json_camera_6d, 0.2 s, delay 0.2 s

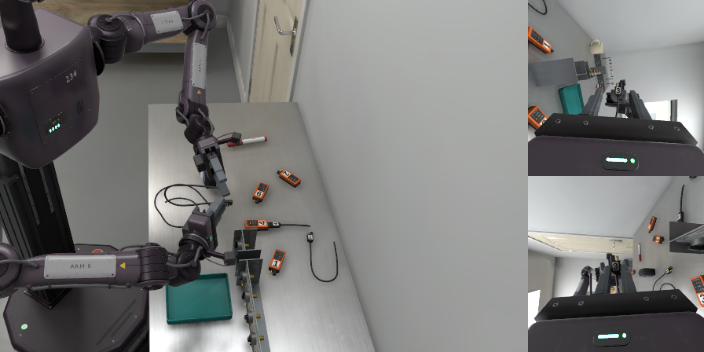R -108 72 1278, 34 -61 72, 3 77 64, 17. L -102 22 1330, 37 71 -60, -9 -62 -78, 48. Base. Camera 1182, 10 -70 -71
{"right": {"position": [-0.108, 0.072, 1.278], "rotation": [0.941, 0.192, -0.279, 0.031, 0.771, 0.636], "gripper": 0.017}, "left": {"position": [-0.102, 0.022, 1.330], "rotation": [0.926, -0.338, 0.167, -0.085, -0.619, -0.781], "gripper": 0.048}, "base": [0.000, 0.000, 0.000]}

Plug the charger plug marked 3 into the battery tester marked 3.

{"right": {"position": [-0.119, 0.082, 1.275], "rotation": [0.938, 0.027, -0.346, 0.146, 0.874, 0.463], "gripper": 0.000}, "left": {"position": [-0.105, 0.027, 1.351], "rotation": [0.927, -0.350, -0.134, -0.300, -0.480, -0.825], "gripper": 0.048}, "base": [0.000, 0.000, 0.000]}
